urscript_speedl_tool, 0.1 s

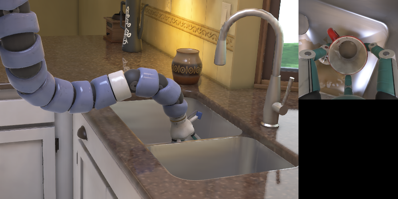R 168 714 1650, 28 93 23, 16 19 -97, 73, tips 0 -48 146, 40 22 146, -35 20 146. Camera 798, 1 30 95, 100 -4 0

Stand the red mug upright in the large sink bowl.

speedl(in_tool([-0.011, 0.005, 0.035, 0.02, 0.00, 0.03]), a=5)
rq_move(150)
set_thumb([0.000, 0.000, 0.000])
set_index([0.000, 0.000, 0.000])
set_middle([0.000, 0.000, 0.000])
